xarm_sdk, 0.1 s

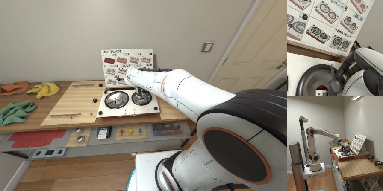R 546 111 97, 1 -1 -100, 87 -49 1, 18, tips 24 39 154, 25 94 156, 9 63 92, -14 60 82, -31 59 74. Base. Head -5 45. Camera 22 150 621, 70 -6 -71, -9 -100 0
arm.set_servo_cartesian([546.3, 111.2, 96.6, 179.4, 0.3, 60.5])
arm.set_gripper_position(113)
arm.move_thumb(24.3, 39.2, 154.1)
arm.move_index(24.7, 94.5, 155.6)
arm.move_middle(9.0, 62.8, 91.8)
arm.move_ring(-14.2, 59.6, 81.6)
arm.move_little(-30.8, 58.6, 74.1)
base.move(0.0, 0.0, 0.0)
head.move(-5.0, 45.1)

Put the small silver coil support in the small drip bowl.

arm.set_servo_cartesian([544.1, 116.8, 93.9, 179.9, 0.1, 61.0])
arm.set_gripper_position(86)
arm.move_thumb(24.6, 41.7, 153.3)
arm.move_index(24.6, 92.2, 155.1)
arm.move_middle(9.1, 62.8, 91.7)
arm.move_ring(-14.6, 59.7, 81.7)
arm.move_little(-30.0, 57.8, 74.6)
base.move(0.1, -0.1, 0.0)
head.move(-5.0, 44.9)
